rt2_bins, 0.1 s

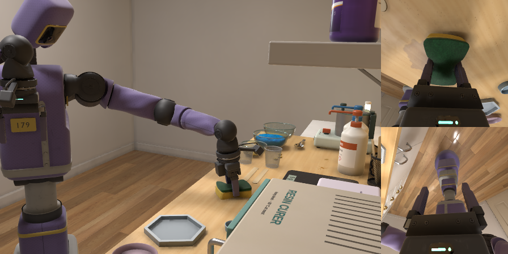R 352 3 236, 0 0 -100, 0 -100 0, 68. L 276 542 20, 1 17 -99, 100 -9 -1, 41. Camera 1178 91 438, -92 32 -23, 33 94 2

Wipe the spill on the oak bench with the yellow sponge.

0 129 128 128 128 128 128 0 121 128 128 128 128 128 112
